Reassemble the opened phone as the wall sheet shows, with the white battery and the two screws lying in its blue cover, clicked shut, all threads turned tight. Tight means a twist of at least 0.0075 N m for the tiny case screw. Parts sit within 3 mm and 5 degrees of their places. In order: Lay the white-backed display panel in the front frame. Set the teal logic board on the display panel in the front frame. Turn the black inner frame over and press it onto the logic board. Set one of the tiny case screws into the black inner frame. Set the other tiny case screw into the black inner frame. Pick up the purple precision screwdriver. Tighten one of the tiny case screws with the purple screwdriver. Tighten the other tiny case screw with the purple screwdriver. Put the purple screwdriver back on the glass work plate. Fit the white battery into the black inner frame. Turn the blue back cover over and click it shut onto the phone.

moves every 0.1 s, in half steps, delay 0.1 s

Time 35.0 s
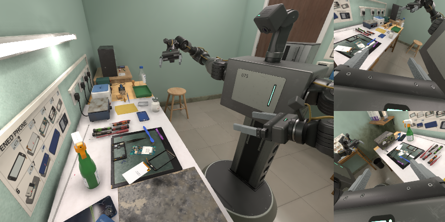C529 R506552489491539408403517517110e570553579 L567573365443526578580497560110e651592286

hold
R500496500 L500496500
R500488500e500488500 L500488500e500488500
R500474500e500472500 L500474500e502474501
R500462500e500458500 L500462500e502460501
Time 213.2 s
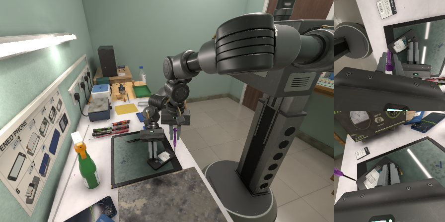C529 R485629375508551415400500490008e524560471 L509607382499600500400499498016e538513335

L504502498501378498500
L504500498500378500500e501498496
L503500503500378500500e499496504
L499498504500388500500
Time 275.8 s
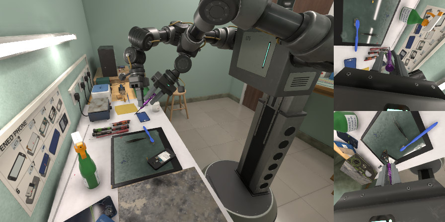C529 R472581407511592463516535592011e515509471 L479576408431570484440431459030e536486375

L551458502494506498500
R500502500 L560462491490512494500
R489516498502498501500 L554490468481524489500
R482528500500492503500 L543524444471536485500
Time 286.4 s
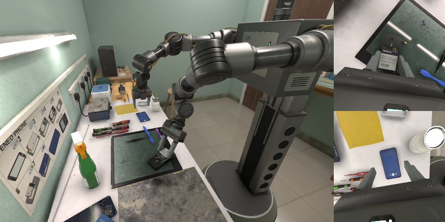C529 R460614475489596525592500540079e510523491 L496627380458583463434500575049e530526363

L498508499497500503500
hold
L500502500
hold
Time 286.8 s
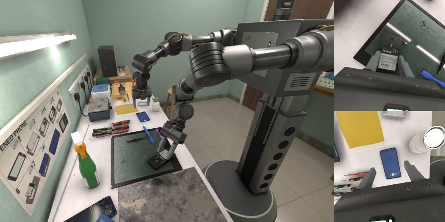C529 R460614475489596525592500540079e510523491 L496628380457581461434500575049e530528365

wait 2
L500502500
L500504500
L501506498
hold
L500502500
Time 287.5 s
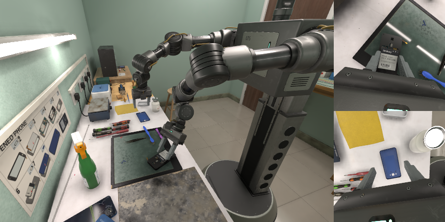C529 R460614475489596525592500540079e510523491 L496629379457582462434500575049e530528365

L500502500
hold
L502502501
hold
hold
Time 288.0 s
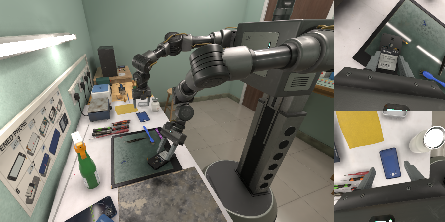C529 R460614475489596525592500540079e510523491 L496629379456581461434500575049e530529365

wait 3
L503502500
hold
L500502500
R500500500 L502502501
hold
L503502503
hold
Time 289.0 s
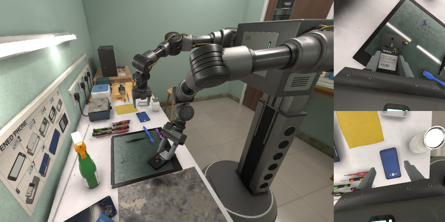C529 R460614475489596525592500540079e510523491 L496629379456581461434500575049e530529365

L503502503
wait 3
L502502501500500500506
hold
hold
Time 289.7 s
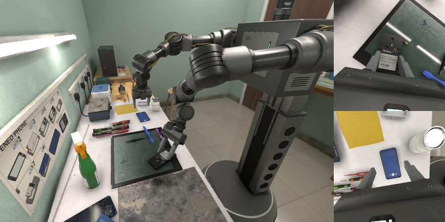C529 R460614475489596525592500540079e510523491 L496629380456581461434500575049e530529365

hold
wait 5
L500502500501500498497
hold
hold
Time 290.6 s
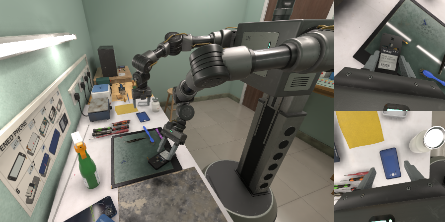C529 R460614475489596525592500540079e510523491 L496629380457581461434500575053e530529365

L500502500500500500497
hold
L500502500500500500497
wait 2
L500500500
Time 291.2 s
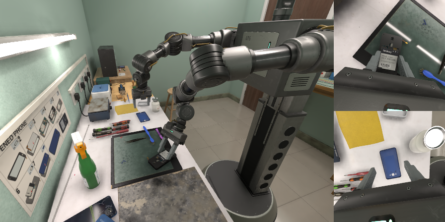C529 R460614475489596525592500540079e510523491 L496629380457581461434500575049e530529365

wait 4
L502498501
L503498503
L503500503
L503500503
hold
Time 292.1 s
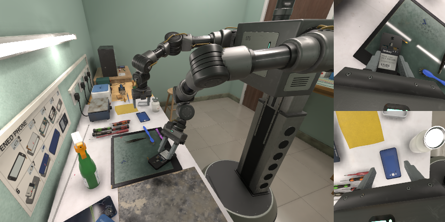C529 R460614475489596525592500540079e510523491 L497629380457581462434500575049e530529365

hold
hold
L501500498
L501500498500500500506
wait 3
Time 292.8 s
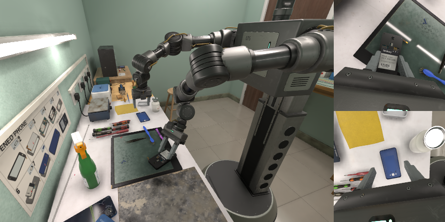C529 R460614475489596525592500540079e510523491 L497629380457581462434500575054e530529365

hold
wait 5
R500516500 L500480500
R500534500 L503458500500500500524
R500542503 L511432494e496440489
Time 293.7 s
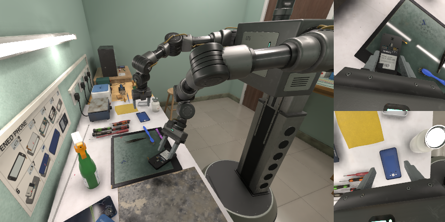C529 R460617475489596525592500540079e510524491 L497627380457581462434500575055e530528365

R499540504 L518416489e498410499
R499528504 L523408486e503398500
R499516502 L525412487e508400507
R502510501 L522426487e510418501
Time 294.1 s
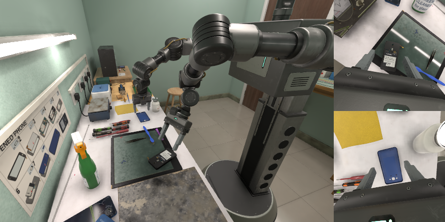C529 R460624476489596525592499540079e511529489 L501610378456581462434500575079e530512364

L518444489e511440496
R500502500 L512462492
L507474495
hold
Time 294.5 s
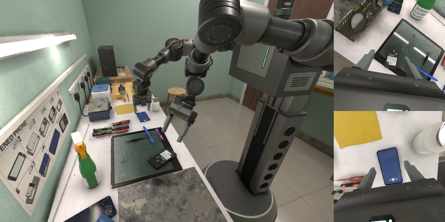C529 R460625476489596525592500540079e511531489 L504599376456581462434500575079e532498363

hold
hold
L500500500
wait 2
R498514506
R495530509
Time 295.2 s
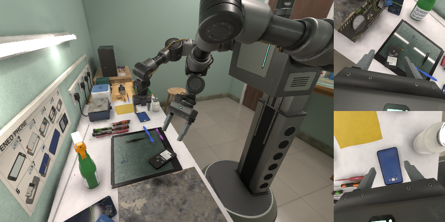C529 R460625476489596525592500540079e511530489 L504598376457581462434500575079e533497363

R496536510
R496530507
R498520506
R499514504
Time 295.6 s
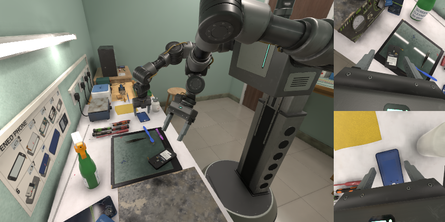C529 R459631477490596525592499540079e512536487 L504598376457582462434500575079e533497363

R499508502
R499506502
R500504500
hold
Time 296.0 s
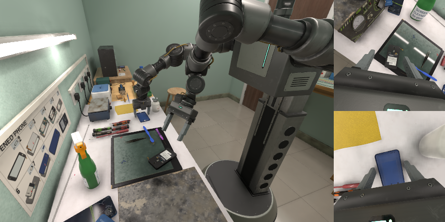C529 R458633478489596525592500540079e513538486 L504598376457581462434500575079e533497363

R501500498500500500497
hold
hold
R500500500500500500497
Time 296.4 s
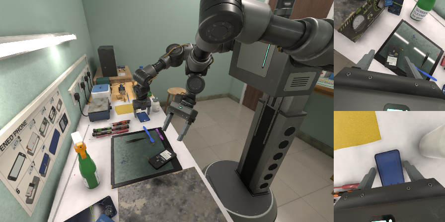C529 R458634478489596525592500540076e513538486 L504598376457581462434500575079e533497363

hold
R500500500500500500497
hold
R502500501500500500497
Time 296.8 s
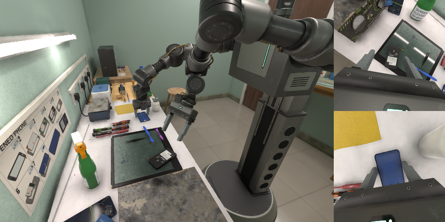C529 R458634478489596525592500540070e513538486 L504598376457581462434500575079e533497363

hold
R500498500500500500497
hold
hold
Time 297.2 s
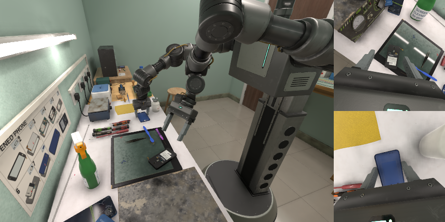C529 R459634478489596525592500540066e513538486 L504598376457581462434500575079e533497363

hold
hold
R501476498
R504452493496504499500
R515428468482512493500
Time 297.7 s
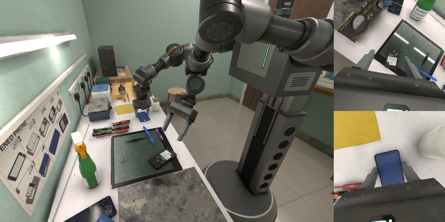C529 R459632478490596525592499540066e513537487 L504598376457581462434500575079e533497363

R530416441469522484500
R536408422459528477500e489438528
R539406412454532474500e495434527 L500496500
R543410410455534469500e496446520 L500480497507504504500
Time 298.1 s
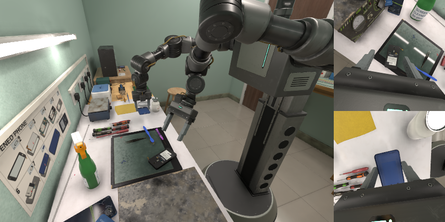C529 R463616467501600507596497528066e510525494 L504598376457581461434500575079e533497363

R543414410457534468500e500458518 L497458495518510507500
R542418409459532465500e499474510 L495432490528518511500
R541420406459532462500e501488508 L495414488535522514500
R543428408460530460500e500502513 L496410486542526515500
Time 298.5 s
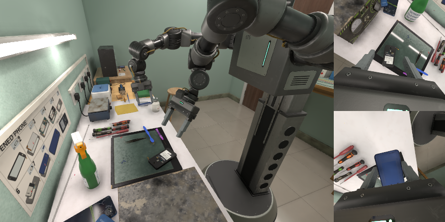C529 R472598449520595475598481507066e510515497 L503590375451583474439489578079e537489351

R540428411462530459500e498510514 L492408488545528518500
R542436412463528457500e498530511 L492418488547528519500
R539438412463528454500e499542510 L492424488548528521500
R539442412464526453500e499554507 L495434488548530521500
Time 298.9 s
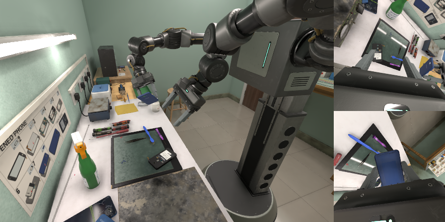C529 R480583430536576446589455496066e510517500 L502572373439579509457458580079e557486314

R538446414464524450500e502566504 L496442486548530521500
R536450415465520451500e507574495 L496452486547530519500
R535454417467518450500e511580491 L496460486547530519500
R535460417465516449500e517592483 L497470485548530521500
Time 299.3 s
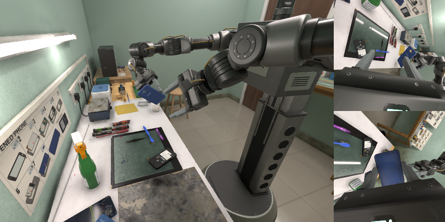C529 R487573415545550426571430496066e510529500 L501561370435563542478431569079e583502289

R534464418465514449500 L497482482548528521500
R533470420467512450500 L497492482545526518500
R530476426468510451500 L498502487539524516500
R525484437473508458500 L489508509526518512500
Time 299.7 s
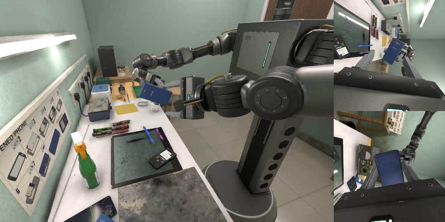C529 R495564395547509412538408511066e515548495 L501555367441532574503409542079e594516283

R519488450476506466500 L479512530516510509500
R513490466483504477500 L478508534507504504500
R510494479489504485500 L485506524
R506496487494502492500 L492502512
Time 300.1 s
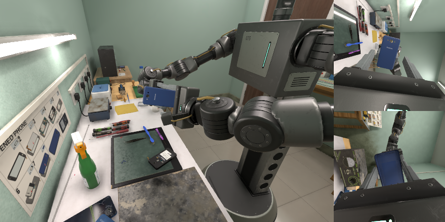C529 R499561384543483411515404525066e521561487 L498556370446517582512405528079e589522285

L498502506
hold
hold
hold
